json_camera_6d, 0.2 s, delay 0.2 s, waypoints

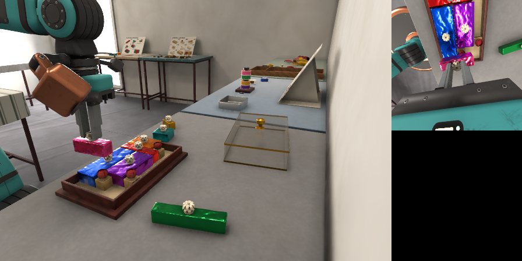R -222 4 512, 0 94 34, 93 12 -33, 20. Camera 1137, -1 -93 -38
{"arm": {"position": [-0.222, 0.004, 0.512], "rotation": [0.356, -0.318, 0.878, 0.934, 0.123, -0.335], "gripper": 0.020}}

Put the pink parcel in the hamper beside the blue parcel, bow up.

{"arm": {"position": [-0.244, 0.034, 0.497], "rotation": [0.444, -0.288, 0.848, 0.896, 0.156, -0.416], "gripper": 0.000}}
